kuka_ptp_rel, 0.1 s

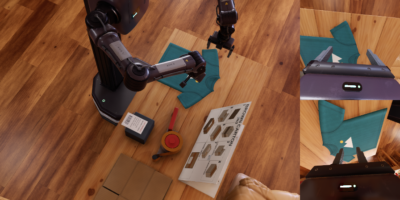R joints 90 29 -105 89 -63 19 67, 473 -40 150, -18 34 -92, -98 5 21, 40. L joints 99 31 -122 87 -64 9 59, 527 183 122, 0 0 -100, 100 5 0, 110. Torso joints 774. Base. Camera 713 -864 1624, -21 36 -91, 86 51 0

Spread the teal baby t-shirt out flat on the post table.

R: PTP_REL {A1 2.48, A2 -1.94, A3 -2.56, A4 -0.64, A5 -0.01, A6 0.00, A7 -0.18}
L: PTP_REL {A1 -0.06, A2 -0.02, A3 -0.02, A4 -0.03, A5 0.05, A6 -0.04, A7 0.00}
